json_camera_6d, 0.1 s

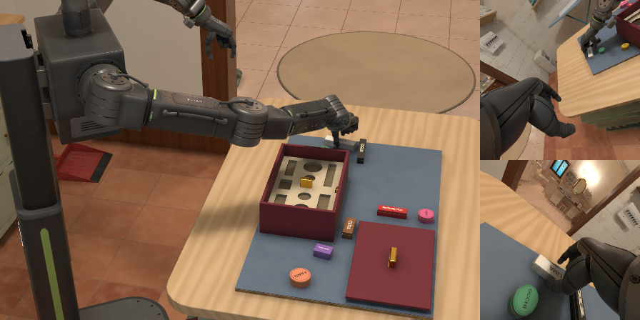R 275 -61 2189, 10 72 69, 40 -66 63, 21, tips 12 16 104, 13 63 105, 5 36 63, -8 34 56, -18 33 50. L -52 -295 2239, 2 84 54, -99 8 -9, 32, tips 13 -8 104, 12 -70 106, 5 -37 62, -9 -34 55, -18 -33 50. Base. Camera 1180, -2 -84 -54
{"right": {"position": [0.275, -0.061, 2.189], "rotation": [-0.911, -0.216, 0.350, 0.400, -0.663, 0.632], "gripper": 0.021, "thumb": [0.012, 0.016, 0.104], "index": [0.013, 0.063, 0.105], "middle": [0.005, 0.036, 0.063], "ring": [-0.008, 0.034, 0.056], "little": [-0.018, 0.033, 0.050]}, "left": {"position": [-0.052, -0.295, 2.239], "rotation": [0.124, 0.537, -0.835, -0.992, 0.082, -0.094], "gripper": 0.032, "thumb": [0.013, -0.008, 0.104], "index": [0.012, -0.070, 0.106], "middle": [0.005, -0.037, 0.062], "ring": [-0.009, -0.034, 0.055], "little": [-0.018, -0.033, 0.050]}, "base": [0.000, 0.000, 0.000]}

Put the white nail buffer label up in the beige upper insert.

{"right": {"position": [0.275, -0.053, 2.194], "rotation": [-0.911, -0.215, 0.352, 0.401, -0.663, 0.632], "gripper": 0.021, "thumb": [0.012, 0.017, 0.104], "index": [0.013, 0.063, 0.105], "middle": [0.005, 0.037, 0.062], "ring": [-0.008, 0.033, 0.055], "little": [-0.017, 0.033, 0.050]}, "left": {"position": [-0.052, -0.295, 2.239], "rotation": [0.124, 0.537, -0.834, -0.992, 0.082, -0.095], "gripper": 0.032, "thumb": [0.012, -0.008, 0.104], "index": [0.012, -0.070, 0.106], "middle": [0.005, -0.037, 0.062], "ring": [-0.009, -0.034, 0.054], "little": [-0.017, -0.033, 0.050]}, "base": [0.000, 0.000, 0.000]}
